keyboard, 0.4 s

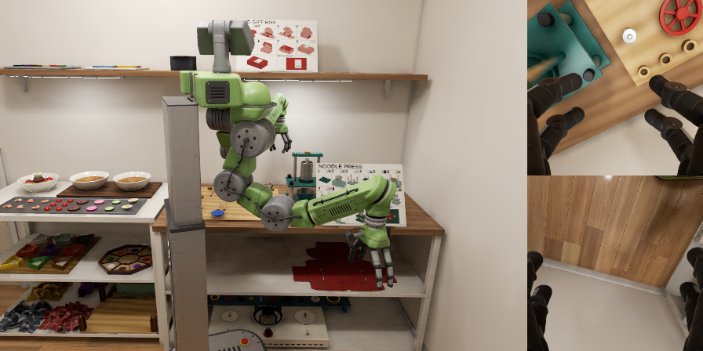R 325 596 959, 0 100 0, -32 0 95, 126, tips 18 -74 147, 18 74 147, -18 74 147, -18 -74 147. L 90 461 1931, 1 100 0, -84 1 55, 60, tips 19 38 146, 18 -38 146, -18 -38 146, -18 38 146. Base. Camera 1522, 0 30 95, 100 -1 0

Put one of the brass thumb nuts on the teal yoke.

L> a52 f28 w14 q17
